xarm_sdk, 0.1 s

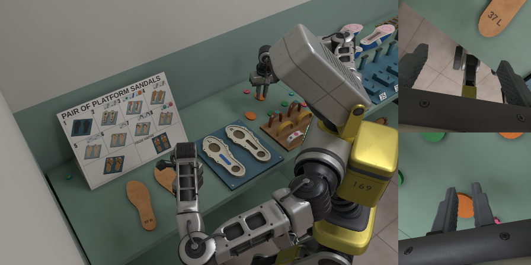R 376 -449 52, 0 1 -100, 78 63 0, 19. L 400 200 100, 0 0 -100, -5 -100 0, 90. Base. Camera 49 794 1060, 33 -64 -70, -90 -44 -3
right.set_servo_cartesian([375.9, -449.2, 51.6, 179.8, -0.4, 129.0])
right.set_gripper_position(147)
left.set_servo_cartesian([400.0, 200.1, 99.5, 179.8, 0.0, -2.9])
left.set_gripper_position(697)
base.move(0.0, 0.0, 0.0)

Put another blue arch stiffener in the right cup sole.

right.set_servo_cartesian([376.2, -514.3, 50.9, 179.9, -0.1, 125.5])
left.set_servo_cartesian([399.8, 200.0, 99.6, 179.8, 0.0, -2.9])
base.move(-0.1, 0.0, 0.0)
